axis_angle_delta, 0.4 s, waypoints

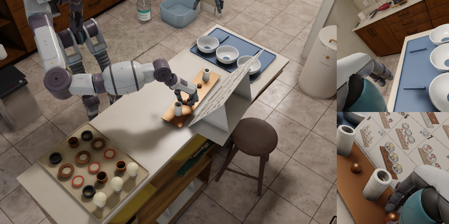R 757 156 44, -2 0 -100, 67 74 -1, 15, tips 20 40 153, 34 74 154, 9 77 154. L 382 612 194, 0 0 -100, -70 -71 0, 119, tips 22 14 152, 34 -130 153, 9 -130 155. Camera 1558 -551 1267, -50 38 -78, 60 80 0

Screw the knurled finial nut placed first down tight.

right position: 0.1 0.2 -0.1; rotation: -0.01 0.00 -1.00 42.9; gripper: 0.0; thumb: 0.2 1.4 -0.4; index: -0.1 -0.5 -0.2; middle: 0.0 -0.5 -0.2
left position: 0.0 0.1 0.0; rotation: 0.51 0.36 -0.78 0.5; thumb: 0.0 0.0 0.0; index: 0.0 0.0 0.1; middle: 0.0 0.0 0.0
